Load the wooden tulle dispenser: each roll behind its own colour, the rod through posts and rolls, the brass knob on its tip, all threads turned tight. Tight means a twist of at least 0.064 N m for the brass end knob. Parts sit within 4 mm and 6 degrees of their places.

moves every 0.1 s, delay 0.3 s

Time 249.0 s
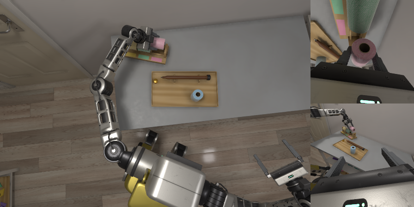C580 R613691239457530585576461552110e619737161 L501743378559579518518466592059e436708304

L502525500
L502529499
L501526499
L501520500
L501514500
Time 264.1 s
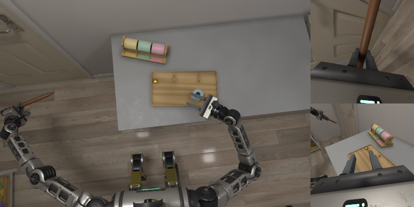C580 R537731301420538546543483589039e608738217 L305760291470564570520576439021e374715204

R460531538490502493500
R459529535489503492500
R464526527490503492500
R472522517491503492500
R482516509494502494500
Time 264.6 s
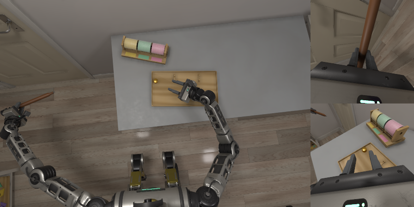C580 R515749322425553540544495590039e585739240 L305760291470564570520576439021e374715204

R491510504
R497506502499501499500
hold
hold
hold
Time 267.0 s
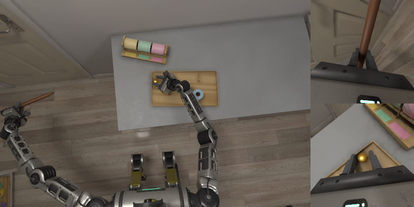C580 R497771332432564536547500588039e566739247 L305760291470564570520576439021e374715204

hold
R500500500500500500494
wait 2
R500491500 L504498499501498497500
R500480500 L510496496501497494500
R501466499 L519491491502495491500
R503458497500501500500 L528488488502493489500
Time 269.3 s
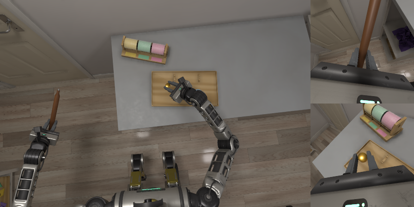C580 R514740317439564546560500580027e589734240 L369735267492568572592534479021e370694155

hold
hold
L500499501
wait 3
B504500500
B515500500
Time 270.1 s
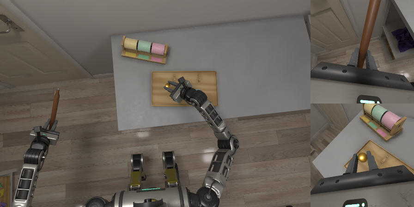C580 R514740317439564546560500580027e589734240 L369735267492568573592534479021e370694155

B530500499
B543500499
B551500500
B551500500
B543500500
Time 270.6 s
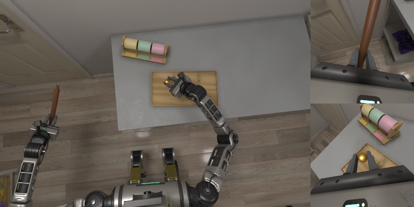C580 R513740328439564546560500580027e589734252 L368735279492568573592534479021e369694167

B530500500
B514500499
B502500495
B498500486
B498500474
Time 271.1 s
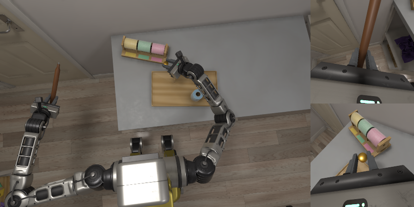C580 R512740349439565546560500580027e587734272 L366735300492569572592534478021e367694188

R502501501 L501500502 B499500462
L502500501 B500500452
B501500443
R501500500 L501500501 B501500435
B501500430
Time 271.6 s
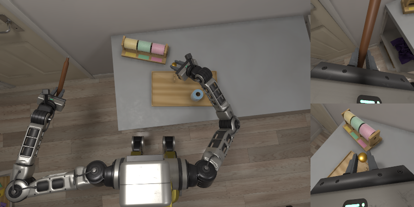C580 R529740345444564553569500573027e595734260 L379735313500568573589534468021e366695202

B500500427
B500500425
B500500425
R500500500500501500500 B500500427
B500500431
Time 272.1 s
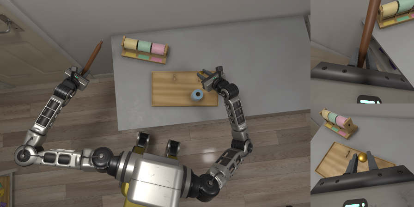C580 R567740330460564566586500552027e608734231 L414735340520568570577534446021e372695237

B500500437
B500500445
B500500454
B500500464
R499500501 L499500500 B500500475
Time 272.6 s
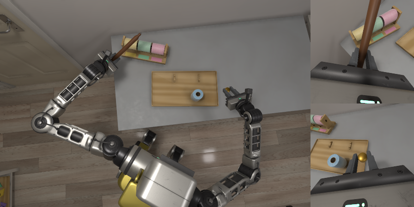C580 R599740308479564574596500527027e613734201 L453735356537568563560534428021e386695267

B500500487
R499499501500499500500 L498500499
L498499499
hold
R500500500
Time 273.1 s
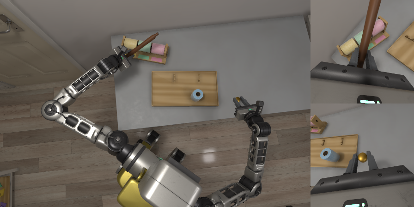C580 R607740299485564575598500520027e613734192 L466735359542568560554534423021e392694275

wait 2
R500502500 L500502500
R500509500e500509500 L500509500e500509500
R500517500e500518500 L500517500e500518500
R500523500e500522500 L500523500e500522500
R500523500e500522499 L500523500e500521500
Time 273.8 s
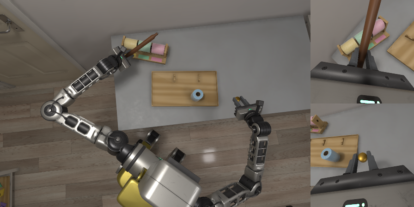C580 R607741299484564575598500520027e612735192 L465735359542568560554534423021e392696275

R500521499e500521499 L500521499e500521500
R501515500e501518501 L500515500e500520500
R501507500 L500507500e500511500
R500501500
hold
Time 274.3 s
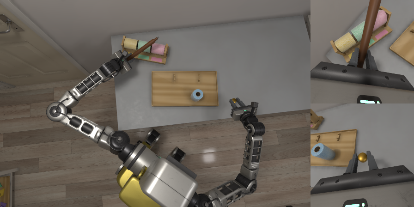C580 R607753299484564575598500520027e612747192 L466748359542568560554534423021e392708275

hold
hold
L492495503502502501500
L483489507504503502500
L470483514507504502500
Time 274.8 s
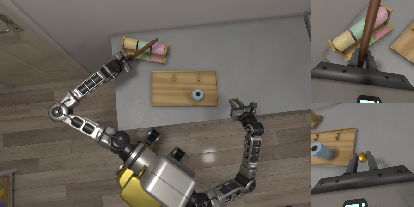C580 R607754299484564575598500520027e613747192 L466748359542568560554534423021e392708275

L459480519508506503500
L451480523509506504500
L447483525510506505500e496506492
L446488527510506506500e498510498
L445494528511506508500e501510506
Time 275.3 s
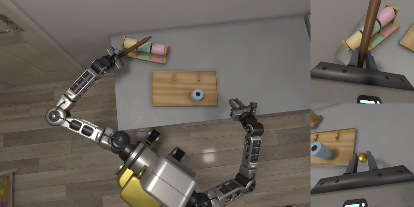C580 R607754299484564575598500520027e613747192 L450741366544564563546544423021e389706268

L445500529511505510500e503511511
L446506530511505511500
L447512530512505512500
L449519529512504513500
L454524528511503514500
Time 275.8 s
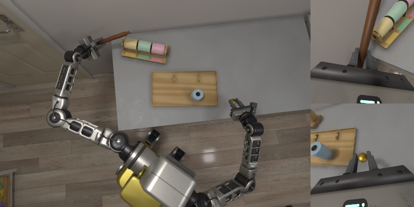C580 R607754299484564575598500520027e613747192 L417737382543556571528566431021e390712272

L460528526510503515500
L467530523508503515500
L474529519507502514500
L484524514507501512500
L492518510506501509500
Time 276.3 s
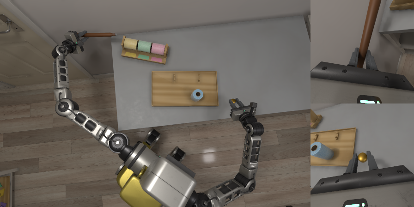C580 R607754299484564575598500520027e613747192 L395749396535552578507582443021e398717286

L499512505503502506500
L503506501501502503500
hold
L501501500
hold
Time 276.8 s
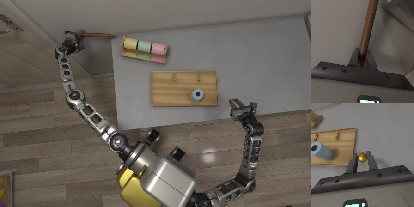C580 R607754299484564575598500520027e613747192 L389759401528550582491587451021e403719292

hold
R500490500 L504498496498499497500
R500478500 L509494491496498495500
R500462500 L516488484495497493500
R500452500 L524483478494496491500
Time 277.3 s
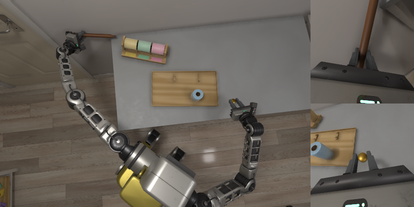C580 R607754299484564575598500520027e613747192 L390760401529550582491586450021e402718291

R500447499 L530478473493495490500
R500449499 L533475468491494489500e481489465
R500459500 L538472464490494488500e485485467
R499472500 L542471462490494487500
R500486500 L544470460490494486500
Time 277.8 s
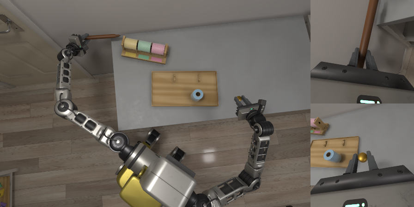C580 R607730299484564575598500520027e615734199 L402751390530555578508580441021e391713274

L545469459489493486500
L545469458489493486500
L546469458489493486500
R500500500 L544470459488493485500
L541472462488494485500
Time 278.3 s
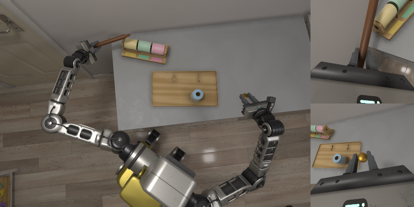C580 R607720299484564575598500520027e615729202 L425734369534560572534563431021e387700258

L532479470490495487500
L523486480492495490500e501496496
L512493490
L504498497
hold
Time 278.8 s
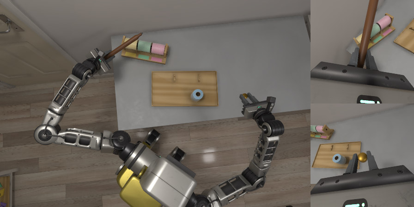C580 R607720299484564575598500520027e615730202 L445719349541564565556539427021e388692251

L500500500500500499500
hold
hold
hold
L499500500
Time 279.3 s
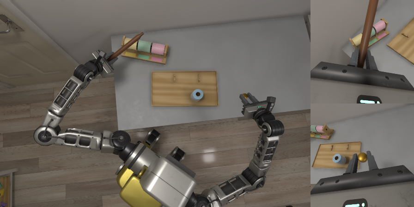C580 R607720299484564575598500520027e615730202 L447718348542564564558535427021e388693251

R499500500
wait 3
B498500497
B491500489
B480500477
R500499498 B469501465
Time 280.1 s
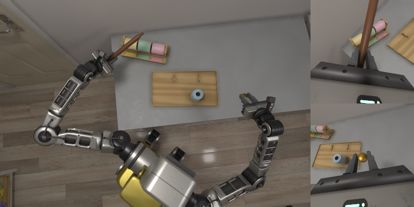C580 R607720299484564575598500520027e615730201 L447718348542564564558535427021e388693251

B460502454
R500499499 L500499499 B453502444
R500499499 L501499499 B447503437
R501499498 B442504431
L500500500 B439504427
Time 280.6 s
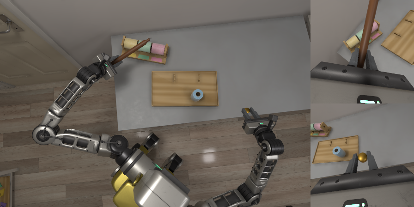C580 R609720273494564576600500508027e603730170 L457718341550564558549535420021e385693253

B437504425
B437505425
B439505428
B443504432
B449503438
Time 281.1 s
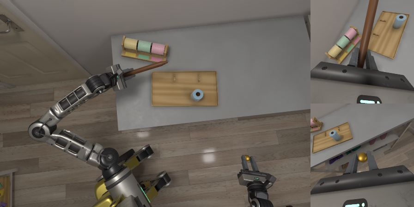C580 R602720214515564575598500480027e567730117 L474718322564564543525535410021e381692257

B456502446
L500500501 B463502456
R500501502 B472501467
L499500501 B482500478
B492500490
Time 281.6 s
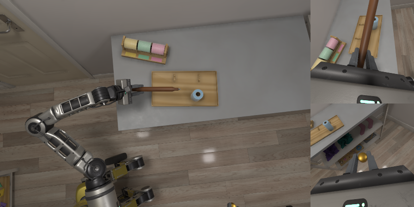C580 R583720168532564570591500458027e528730083 L484718303572564526503535406021e379693261

R501500501 L500500501 B501500502
B507500513
B512500523
R500500501 L499500500 B516500532
B521501541
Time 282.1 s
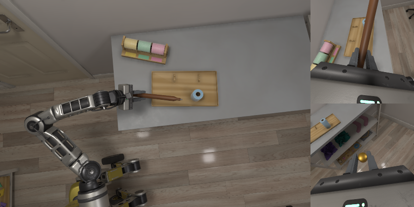C580 R578720161535564568589500454027e523730080 L485718300573564523499535406021e377693262

B525501549
R501500501 L500501501 B529502557
L499500500 B532502564
R500500501 B535502569
B538502573
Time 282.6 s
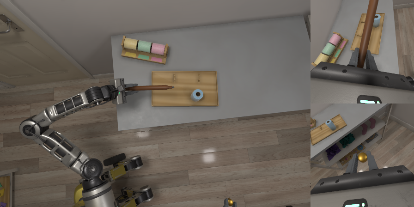C580 R585720186525564572595500467027e546730102 L473718309569564534512535407021e371693256

R500500500 L500500500 B539503576
B540503578
B540503579
B540503578
B538503575
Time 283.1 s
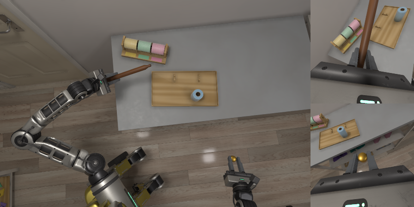C580 R589720237504564576600500495027e575730145 L446718324557564551538535414021e364693243

B536503571
B534502566
B531501561
B527501554
R500499499 B523501546
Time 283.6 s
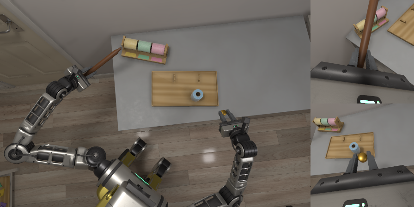C580 R577720288482564574597500524027e590730195 L416718330540564565561535429021e360693230

L500500500 B519501537
B514501528
R501500499 L501499500 B509500518
R501499498 L501499500 B504500508
hold
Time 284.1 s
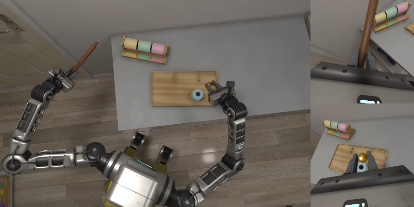C580 R562720318468564569591500542027e592730225 L396718330527564572573535441021e360693222

hold
R500500500 L500500500
hold
hold
hold
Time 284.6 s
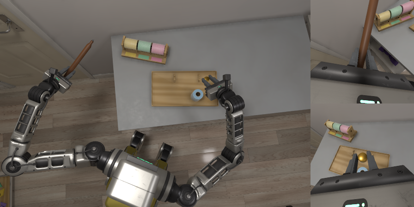C580 R561720320467564569590500543027e592730227 L395718330526564572574535442021e360693221

R500501500 L500501500
R500507500e500507500 L500507500e500507500
R500516500e500516500 L500515500e500516500
R500522500e500522500 L500521500e500521500
R500523500e500522499 L500523500e500521499
R500521500e500521499 L500522500e500520499
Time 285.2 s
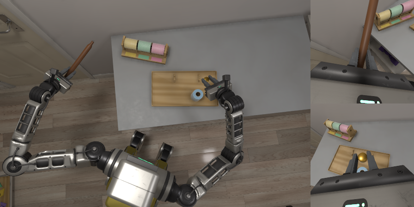C580 R561724320467564569590500543027e592733227 L395722330526564572574535442021e360696221

R500517500e500518501 L500517500e500520500
R500509500e500511502 L500509499e500514500
hold
hold
hold
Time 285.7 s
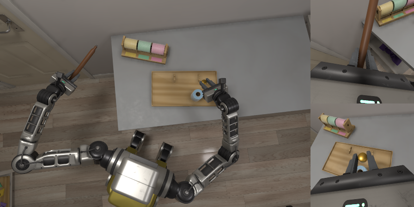C580 R561734320467564569590500543027e592743227 L395732330526564572574535442021e360706221

hold
L499499507501502505500
L497498516501504510500
R500500500 L495500532501508517500
L493501547502511523500
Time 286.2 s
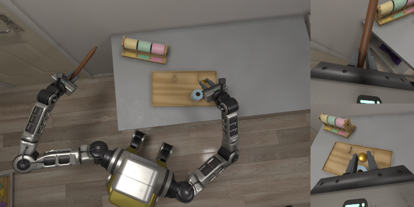C580 R561733320467564569590500543027e592743227 L394732331525565572572538442021e360706223

L493505557504514523500
L493509561506516520500
L494514557509516516500
L495516551510515512500
L497517549513516509500e519560543
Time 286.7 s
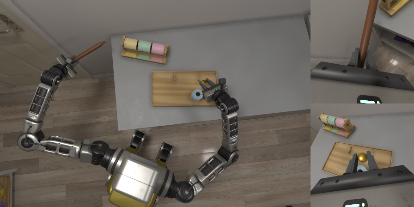C580 R561733320467564569590500543027e593743227 L391734356516569571538562431021e361714251

L498522550515517506500
L501521547518516504500
L502521541518515502500
L502519535518513501500
L503517529518511500500
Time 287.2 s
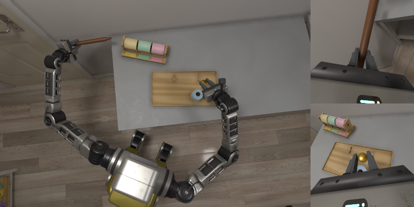C580 R561733320467564569590500543027e593743227 L389745383529554579507581442021e371742272

L503515524517510499500
L503514520516509499500
L505512515514507499500
L506509510511505499500
L506506505507504500500
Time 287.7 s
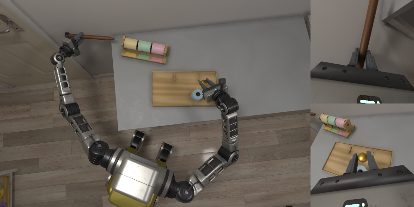C580 R561733320467564569590500543027e593743227 L391755398547527584498595470021e386752284

L505503502504503501500
L504501501503502500500
hold
L501499500500501500500
hold
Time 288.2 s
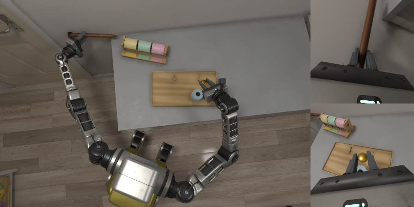C580 R561733320467564569590500543027e593743227 L393759401552516584497599483021e392752289

hold
L501498498498500499500
L502497495496499498500
L504494490492498496500
L508490483489497494500
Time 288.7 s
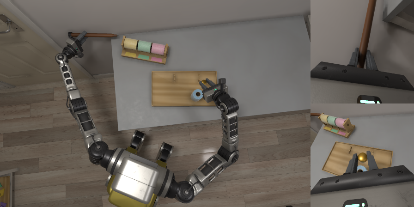C580 R561733320467564569590500543027e593743227 L394758401552517583498598481021e392752288

L512486476487497492500
L515483471485497491500
L518480468483496490500
L520478465482496489500
L521476460481496488500e473470476
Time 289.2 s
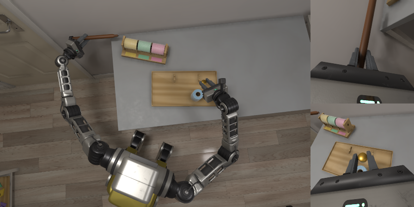C580 R561733320467564569590500543027e592743227 L398752391550528582511592462021e379754276

L523474456479495487500e477465478
L527472453477495487500e485477482
L528470450476494487500e493490490
L526468449476493486500
L526466448475493485500
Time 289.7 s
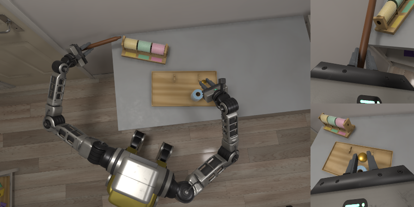C580 R561733320467564569590500543027e592743227 L411739369551547572533567433021e365739264

L527467448475494485500
L526468450475494485500
L520475460478495487500
L513483473484496490500
L506490486490497494500
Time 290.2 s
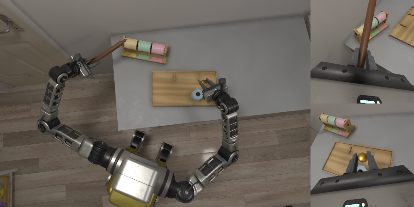C580 R561733320467564569590500543027e593743227 L428721339558563552556515419021e364731262

L502495495496499497500
L500498499
hold
hold
B500500497
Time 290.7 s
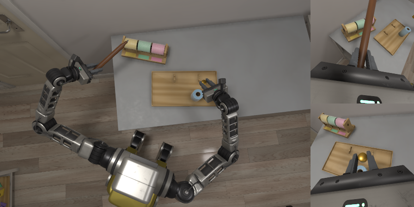C580 R561733320467564569590500543027e593743227 L430718333562564545559500420021e363726261

B500500491
B500500482
B500500473
R501500499 L501499500 B500500464
B500500456
